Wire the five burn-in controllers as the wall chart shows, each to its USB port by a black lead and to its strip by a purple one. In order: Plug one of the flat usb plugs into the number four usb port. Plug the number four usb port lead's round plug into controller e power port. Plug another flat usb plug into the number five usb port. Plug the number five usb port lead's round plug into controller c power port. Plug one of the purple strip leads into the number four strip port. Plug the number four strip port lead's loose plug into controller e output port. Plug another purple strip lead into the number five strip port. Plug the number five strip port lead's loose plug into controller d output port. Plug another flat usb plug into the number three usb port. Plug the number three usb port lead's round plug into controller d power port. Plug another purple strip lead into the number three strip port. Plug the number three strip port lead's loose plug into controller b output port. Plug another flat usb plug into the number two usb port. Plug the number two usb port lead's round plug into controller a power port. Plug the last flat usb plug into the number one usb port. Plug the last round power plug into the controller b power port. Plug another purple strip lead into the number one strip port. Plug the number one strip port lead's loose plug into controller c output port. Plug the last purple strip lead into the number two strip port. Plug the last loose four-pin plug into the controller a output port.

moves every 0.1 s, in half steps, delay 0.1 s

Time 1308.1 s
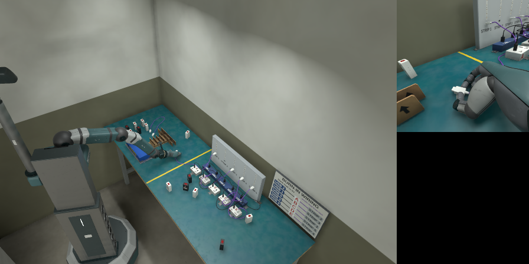C540 R460904658520564574597500475004t518532607i518558609m506544566e376802597

R500474500m500501498
R500478500
R500482500m500500498
hold
R500496500
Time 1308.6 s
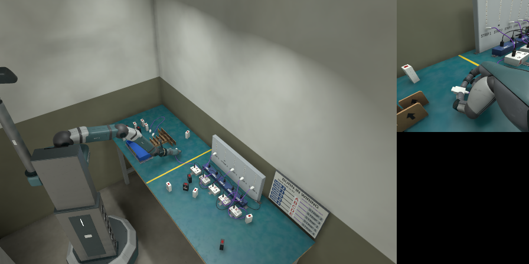C540 R460899658520564574597500474004t518532607i519558609m506545563e377796598

hold
hold
R500488500
R500472500
R500448500
R500428500
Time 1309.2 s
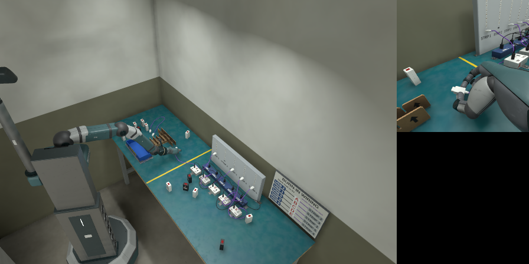C540 R460893658520564574597500474004t518532607i519558609m506545563e378790599

R500416500498498500500t501515492i502484490
R502414500492496497500t502518489i503481487
R504428501487492494500t502520488i504479485
R506446501482488489500t503523485i505477482
R508464501478484486500t502523485i505477483
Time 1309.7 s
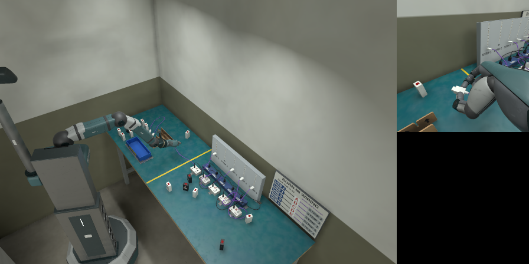C540 R461874657519569569598493480004t519532607i518558609m506545563e378771598

R508474499474482484500t501519489i505481487m500501498
R508478499472482483500t500515491i503484490
R510478500472482483500t500513492i503485491m500501499
R510478500474482484500m500500501
R509480497472482483500
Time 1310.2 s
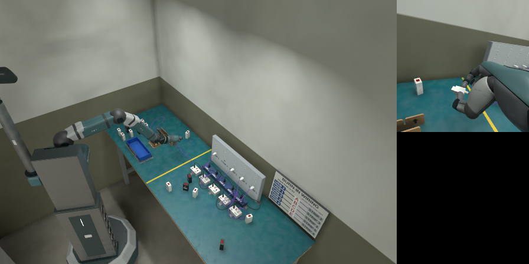C540 R464868657521581554597476500005t519532607i519558609m506546561e378766598

R509480497472482483500
R508480499473482481500
R508482499472482483500
R508482499472482483500
R509480497472482483500
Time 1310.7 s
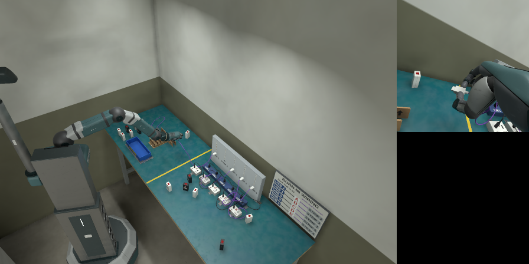C540 R466864655526589536590464523004t519533607i519558609m506546562e377762597

R507480497472482483500
R504480499474482484500
R502480498474482484500
R496480497472480483500
R490480498472480483500
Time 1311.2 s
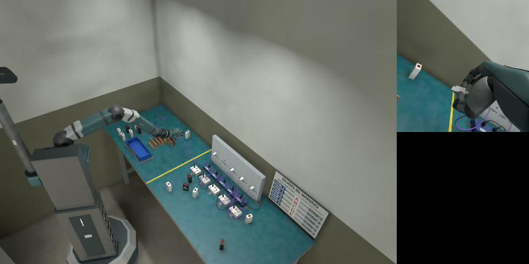C540 R468859654534592521580460545004t519533607i519558609m506546562e377759597

R488480498474480484500
R486480498474480484500
R484482497474480484500
R486480498475480482500
R487480496475480482500
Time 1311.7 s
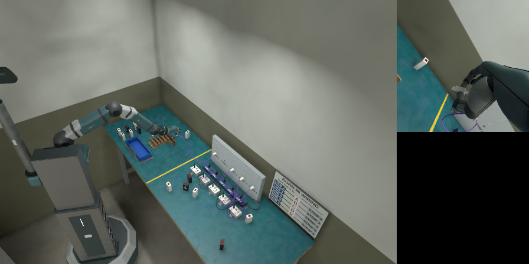C540 R465853653548588505562463569004t519533607i519558609m506546562e374751597

R485480495472480483500
R485480495472480483500
R486482498474482484500
R486482498474482484500
R487482496474482484500
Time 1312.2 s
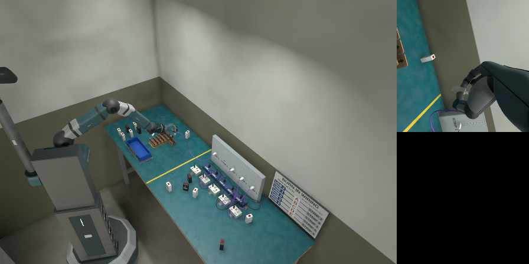C540 R461848652561579494543474587005t519532607i519558609m506546562e371745597

R485482493475482482500
R485480495475482482500
R487484496476482484500
R490486496480486487500
R492492497486490489500
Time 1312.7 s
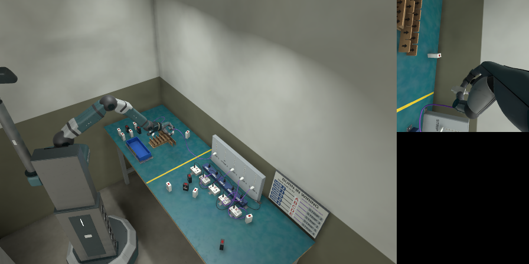C540 R458843650574566488525489596005t519532607i519558609m506546562e368740597

R494494497491494494500
hold
R500498500498500500500
hold
hold
R500500500500500500500
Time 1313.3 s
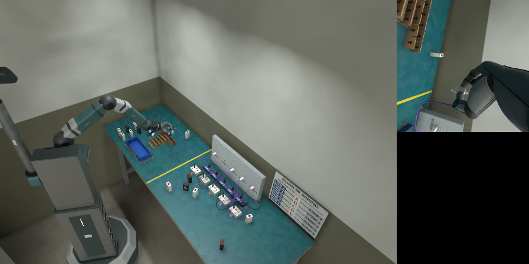C540 R458842650576564488522492597005t519532607i519558609m506546562e368739597

B501500494
B504500483
B507500470
R500500500 B510500459
R500500498 B513499449
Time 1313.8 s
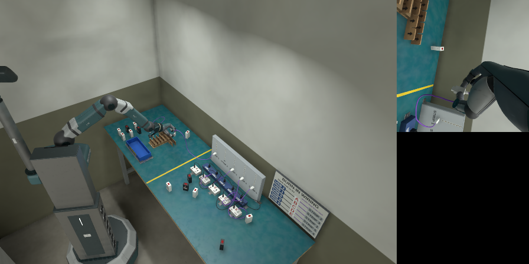C540 R465842641575564482529492595005t519532607i519558609m506546562e371739595

B515499439
R502500498 B517499432
B518499427
B519499421
B520498419
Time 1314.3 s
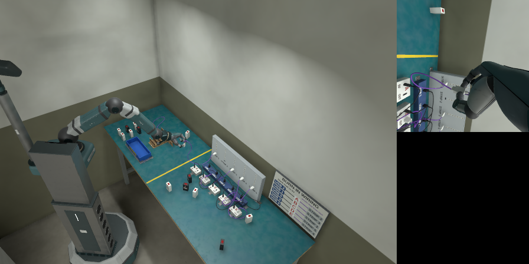C540 R485842607568564464552493585005t519532607i519558609m506546562e382739586

B520498419
B519499422
B518499425
B517499430
B516499437
